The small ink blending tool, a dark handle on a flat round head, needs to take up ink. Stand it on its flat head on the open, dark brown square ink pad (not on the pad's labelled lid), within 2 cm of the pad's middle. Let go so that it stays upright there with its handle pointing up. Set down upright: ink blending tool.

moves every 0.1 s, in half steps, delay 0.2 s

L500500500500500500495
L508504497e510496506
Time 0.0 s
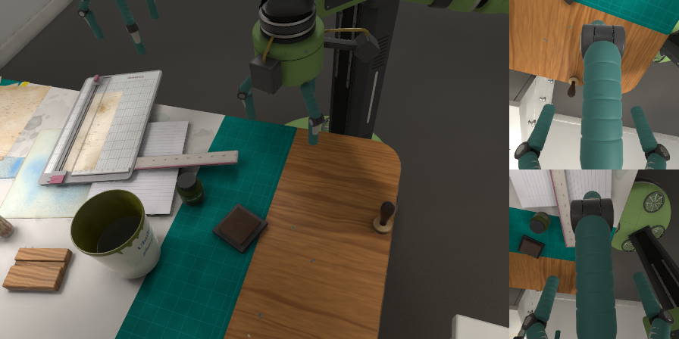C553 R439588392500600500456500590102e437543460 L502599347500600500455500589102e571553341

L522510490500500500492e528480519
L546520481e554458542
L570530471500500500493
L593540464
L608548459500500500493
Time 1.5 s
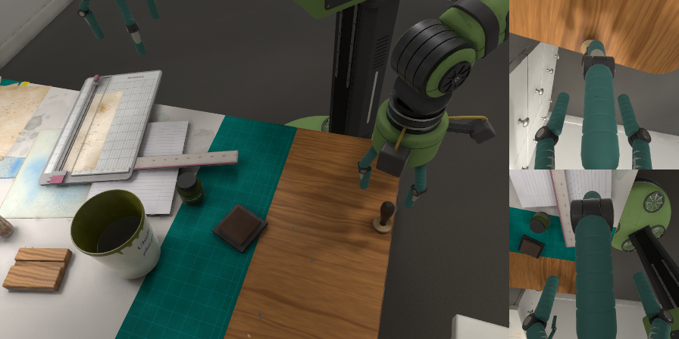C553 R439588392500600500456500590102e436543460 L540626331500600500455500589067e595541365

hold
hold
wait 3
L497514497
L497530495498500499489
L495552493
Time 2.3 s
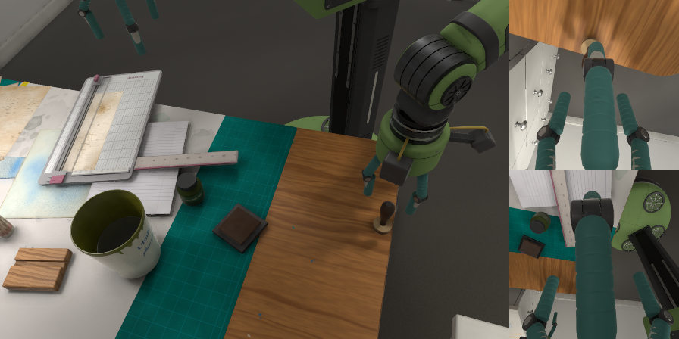C553 R439588392500600500456500590102e437543460 L541628331499600500455500589064e595541364

L497564492498502499484
L498564493
L498558496500500500496
L498548499500500500500
L500536500
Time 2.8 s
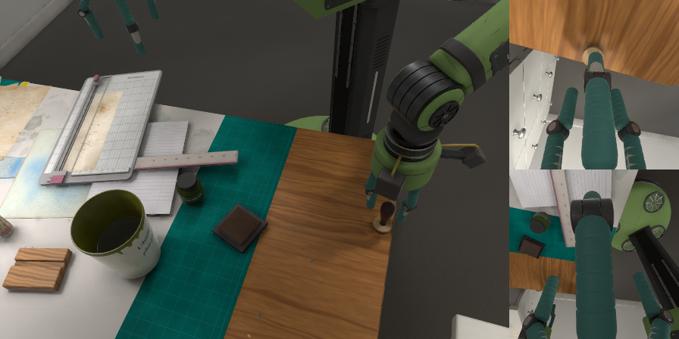C553 R439588391500600500456500590102e437543460 L540638330500600500456500590041e592545359

hold
L501512498
hold
L500502500500500500477
hold
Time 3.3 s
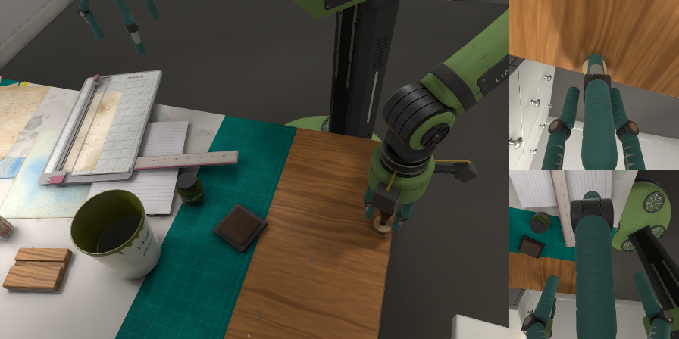C553 R439588392500600500456500590102e436543460 L540643330500600500455500590040e591546357

hold
hold
hold
hold
L500482500500500500495
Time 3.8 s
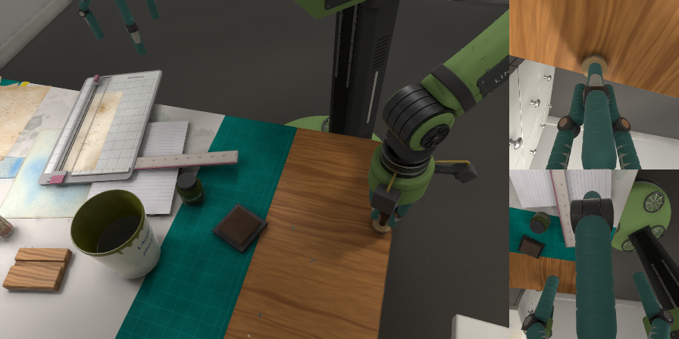C553 R439588392500600500456500590102e436543460 L540643330500600500455500590021e590546357

L497462500e511494515
L483434501e513490519
L463418502e505494510
L428424503e485510481
L395444504e464532450
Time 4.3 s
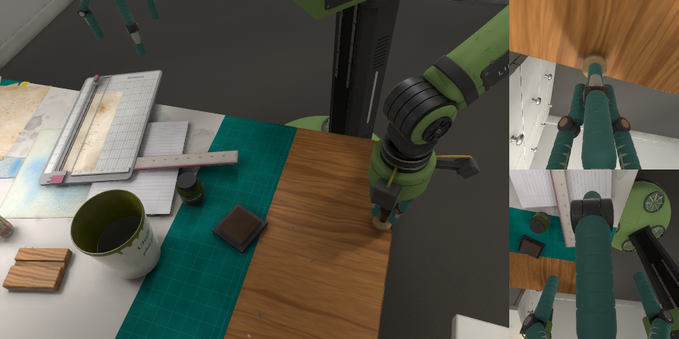C553 R439588392500600500456500590102e437543460 L539637330500600500455500590021e592545359

L370468506
L359486507
L353494507
L353498507
L350500507
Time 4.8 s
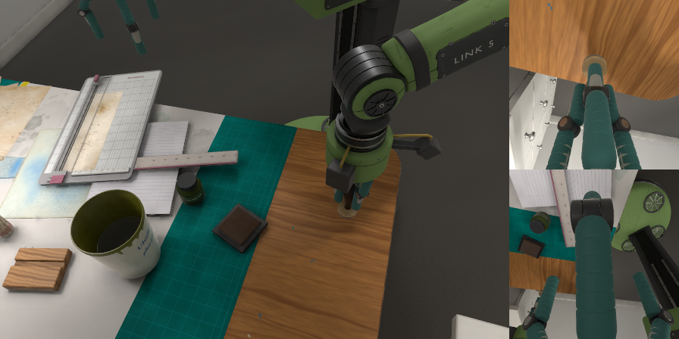C553 R439588391500600500456500590102e437543460 L518628331501600500456500590020e581555346

L352502508
L356506507
L366510507
L388524506
L415536506
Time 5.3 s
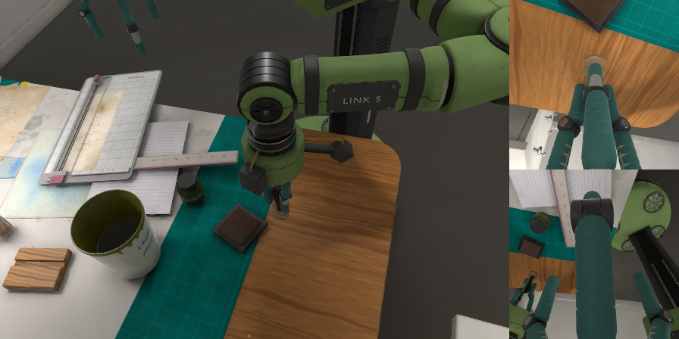C553 R439588391500600500456500590102e437543460 L490629332501600500455500590020e557578335

L448542505
L472540502
L487528499
L494516500
hold
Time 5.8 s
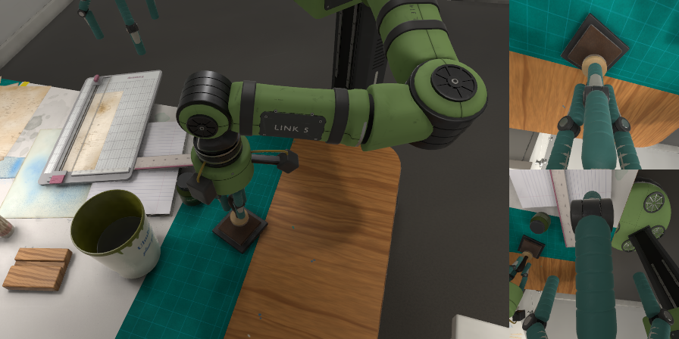C553 R438588392500600500456500590102e437543460 L477635333501600500455500589020e546587334

hold
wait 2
L502502501
L502506501
L500510500
L501512498
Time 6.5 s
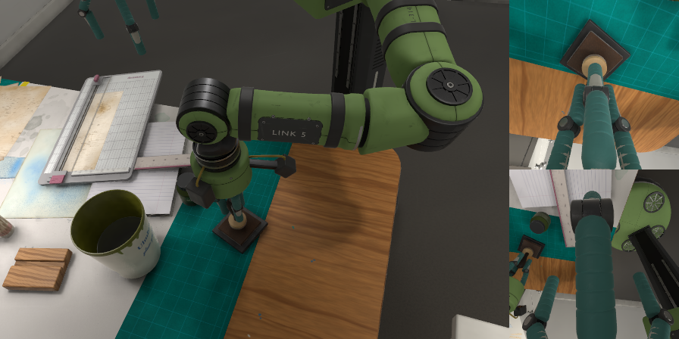C553 R439588392500600500456500590102e437543460 L476637333500600500455500590020e546587335

L500512500
L500510500
L500510500
L500510500
L500510500e501494498
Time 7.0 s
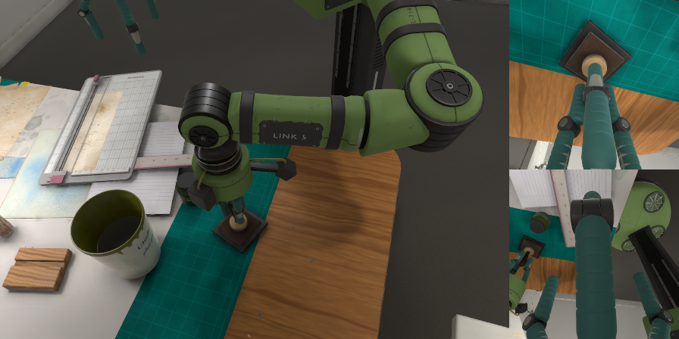C553 R439588392500600500456500590102e437543460 L476639333500600500455500589020e546588335

L500510500
L500500500e500500500
hold
hold
hold
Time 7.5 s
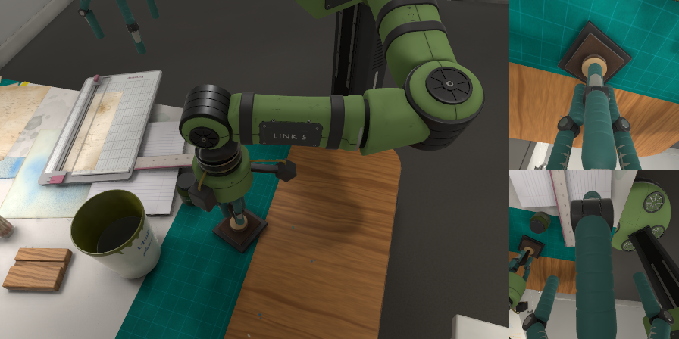C553 R439588392500600500456500590102e437543460 L476639333500600500455500589020e546587335

hold
hold
L500500500500500500519
hold
hold
hold
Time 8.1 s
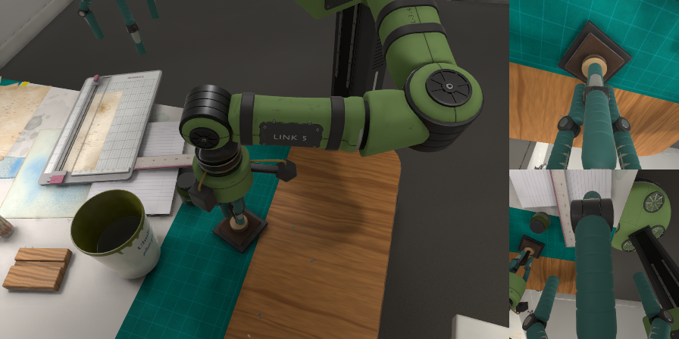C553 R439588392500600500456500590102e437543460 L476639333500600500455500590033e546588335

hold
hold
L500492500500500500516
L500478500
L500456500500500500521
L500434500
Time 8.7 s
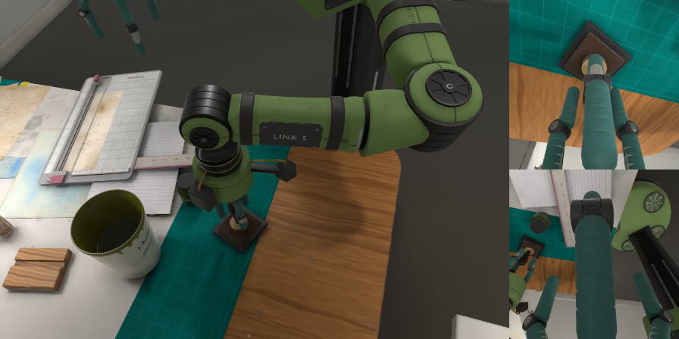C553 R439588392500600500456500590102e437543460 L476639333500600500455500590052e546587335

L500414500500500500506
L501396498
L500396500500500500503e483466493
L500410500e485460492
L500436500
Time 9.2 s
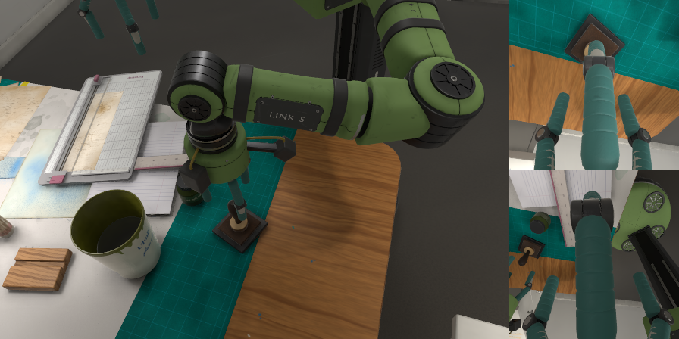C553 R439588392500600500456500590102e437543460 L476623333500600500455500589070e544583334

L501462498
hold
hold
L500498500
hold
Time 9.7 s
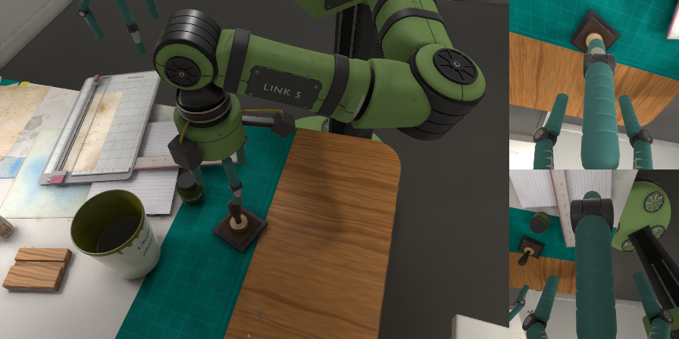C553 R439588392500600500456500590102e437543460 L476614333500600500455500589070e543579333

hold
hold
hold
hold
hold
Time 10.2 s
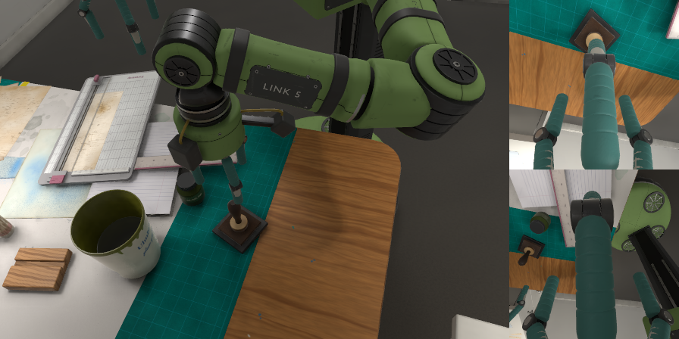C553 R439588392500600500456500590102e437543460 L476614333500600500455500589070e543579333

hold
hold
hold
hold
hold
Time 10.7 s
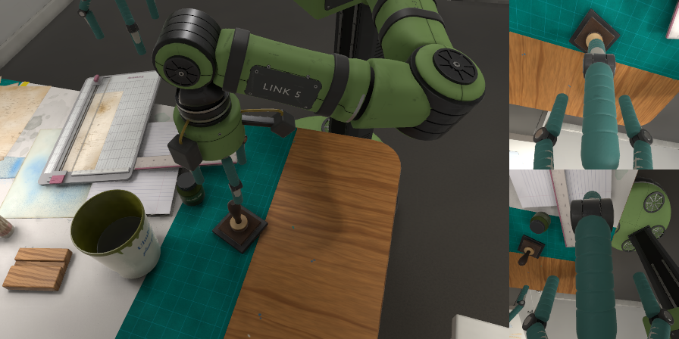C553 R439588392500600500456500590102e437543460 L476614333500600500455500589070e543579333

done
